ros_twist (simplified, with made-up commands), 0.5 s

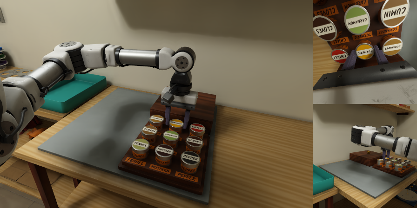R 642 -275 938, 0 -1 -100, -3 100 -1, 52. Base. Camera 104 -367 1302, 84 26 -48, 32 -94 5

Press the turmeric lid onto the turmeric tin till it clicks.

twist: {linear: {x: 0.000, y: 0.001, z: 0.007}, angular: {x: 0.01, y: -0.01, z: 0.00}}
gripper: {position: 0.065}
cmd_vel: {linear: {x: 0.000, y: 0.000}, angular: {z: 0.000}}
